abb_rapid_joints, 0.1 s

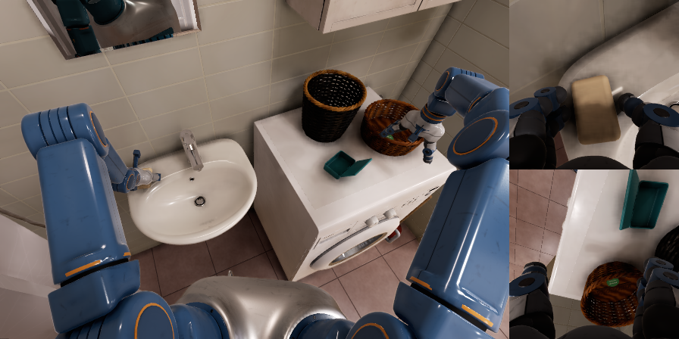R joints 22 58 -2 48 -15 66 -65, 596 -421 180, 3 4 -100, 68 73 5, 115, tips 0 -72 116, 15 71 117, -15 70 118. L joints 22 63 -25 92 -34 -24 98, 528 455 -4, 57 16 -80, 8 -99 -14, 61, tips 0 41 116, 15 -42 117, -15 -42 117. Torso joints 304. Camera 52 6 777, 56 5 -82, 8 -100 0
T_ROB_R: MoveAbsJ [22.0,57.8,-2.1,48.2,-15.2,65.9,-65.0], vmax, fine, tool0;
T_ROB_R: g_MoveTo 114.6;
T_ROB_R: Set_thumb [0.0,-71.5,115.7];
T_ROB_R: Set_index [15.1,70.6,117.3];
T_ROB_R: Set_middle [-15.2,70.4,117.5];
T_ROB_L: MoveAbsJ [22.0,63.1,-24.5,92.3,-33.9,-24.0,98.3], vmax, fine, tool0;
T_ROB_L: g_MoveTo 60.9;
T_ROB_L: Set_thumb [0.0,41.1,115.9];
T_ROB_L: Set_index [15.2,-42.4,117.3];
T_ROB_L: Set_middle [-15.2,-42.5,117.4];
Set_torso [303.9];

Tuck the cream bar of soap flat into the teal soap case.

T_ROB_R: Set_thumb [0.0,-71.5,115.9];
T_ROB_R: Set_index [15.1,70.5,117.4];
T_ROB_R: Set_middle [-15.2,69.8,117.6];
T_ROB_L: MoveAbsJ [22.0,63.3,-24.5,92.2,-33.8,-24.0,98.2], vmax, fine, tool0;
T_ROB_L: g_MoveTo 67.7;
T_ROB_L: Set_thumb [0.0,45.7,116.2];
T_ROB_L: Set_index [15.2,-45.1,117.4];
T_ROB_L: Set_middle [-15.3,-44.7,117.6];
